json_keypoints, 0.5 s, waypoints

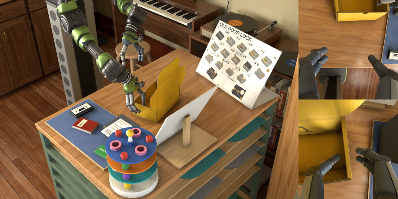R 711 -215 58, 45 0 -89, 20 -98 10, 37, tips 0 -28 145, 12 26 147, -12 26 147. L 484 -51 145, 29 -18 -94, 1 -98 19, 100, tips 0 59 146, 12 -58 147, -12 -58 147. Base. Camera 1784 -1126 1160, -59 54 -60, 69 72 -4
{"right": {"points": [657.1, -214.9, 165.2, 705.1, -186.6, 55.1, 716.4, -242.7, 60.6], "thumb": [0.0, -28.3, 145.3], "index": [11.5, 26.3, 146.5], "middle": [-11.5, 26.2, 146.6]}, "left": {"points": [448.7, -29.5, 258.1, 484.4, -109.8, 157.0, 483.2, 7.5, 134.0], "thumb": [0.0, 58.7, 145.7], "index": [11.5, -57.7, 146.5], "middle": [-11.5, -58.1, 146.8]}, "base": [0.0, 0.0, 0.000]}

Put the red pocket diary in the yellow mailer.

{"right": {"points": [627.2, -289.6, 245.4, 669.9, -254.9, 135.0, 670.1, -312.6, 132.0], "thumb": [0.0, -28.0, 145.0], "index": [11.5, 27.3, 146.5], "middle": [-11.5, 26.8, 146.7]}, "left": {"points": [449.0, -146.9, 253.6, 482.2, -216.3, 143.6, 469.9, -97.5, 130.6], "thumb": [0.0, 59.0, 145.7], "index": [11.5, -58.5, 147.0], "middle": [-11.5, -58.5, 146.8]}}
